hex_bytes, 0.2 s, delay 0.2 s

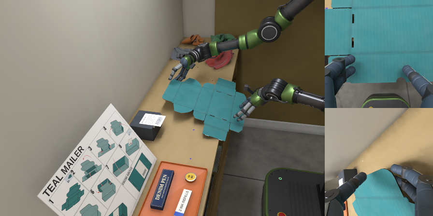R -11 720 1279, -69 64 -33, 36 70 62, 45, tips 0 -32 146, 12 30 146, -12 30 146. L 294 799 1053, -62 76 19, 39 8 92, 88, tips 0 53 145, 12 -52 147, -12 -52 147. Base. Camera 1674, -6 58 82, 100 10 0

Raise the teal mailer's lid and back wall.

7FC7FB7FE800800800A558008008008008008008008008009BC7DE9388939787934BC800800800800800800800800800800800800
